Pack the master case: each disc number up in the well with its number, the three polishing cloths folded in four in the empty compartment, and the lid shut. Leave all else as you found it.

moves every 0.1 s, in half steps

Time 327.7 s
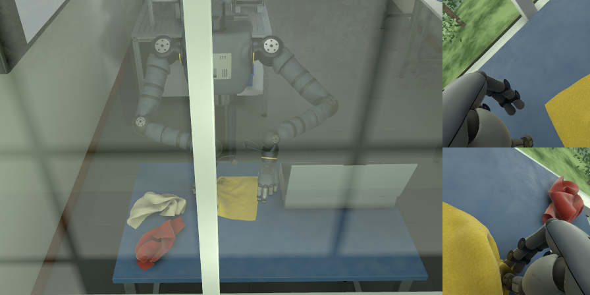C537 R482815573499600497462497408002t514535624i524550625m506554625r490540566l478539559e418757629 L536795561500600500514500599035t515478624i523428625m506428625r490460566l479461560e605742634

Rt501505500m500495500
Rt501506500m500494500
Rt501508498i498497499m500496498
Rt502519493i496491496m499490494r500500497l501500498
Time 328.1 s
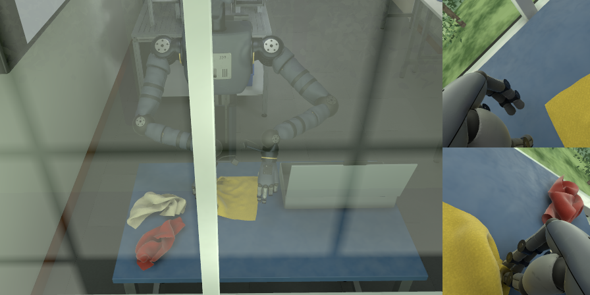C537 R482815573499600497462497408000t514536625i525550625m507551627r490540566l478539559e418757629 L536795561500600500514500599035t515478624i523428625m506428625r490460566l479461560e605742634

Rt504530487i495485494m498486491
Rt504532486i495484493m497485491r500500497l501501497
Rt505531486r500500497
Rm498486492r500500497l500500498
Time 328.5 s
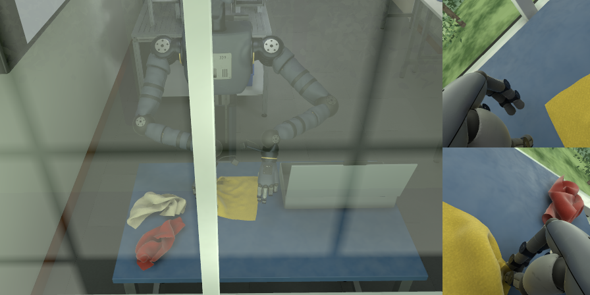C537 R482815573499600497462497408000t514538625i522549625m507549625r490540562l479540556e418757629 L536795561500600500514500599035t515478624i523428625m506428625r490460566l479461560e605742634

Rr500500497l500500498
Rr500500497l500500498
R496504499l500501498
R495500497r500501497l500501498
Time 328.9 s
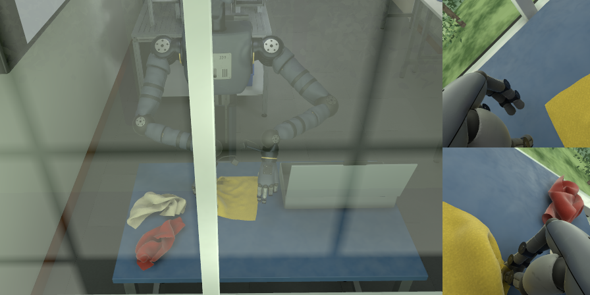C537 R482815573499600497462497408000t513540624i523548625m506546624r490540559l479540554e418757629 L536795561500600500514500599035t515478624i523428625m506428625r490460566l479461560e605742634

R492492494l500501498
R491482492l500501498
R491478490500494500500r499501499
R488480489500486500500
